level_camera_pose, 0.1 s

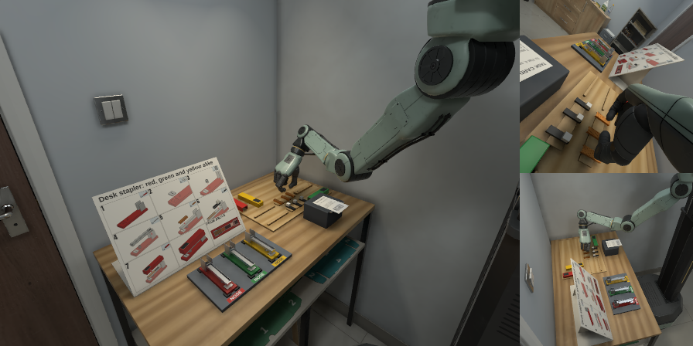R 106 541 1024, -7 100 6, -74 -2 -67, 13, tips 22 33 128, 23 77 130, 8 53 90, -13 49 80. Base. Camera 1383, -1 41 91, 100 2 0
R526635506493600506426498433013t500500500i500500500m500500500r500500500 B500500500

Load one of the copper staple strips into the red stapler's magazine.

R529638514493600506426499433014t500497500i500499500m500500499
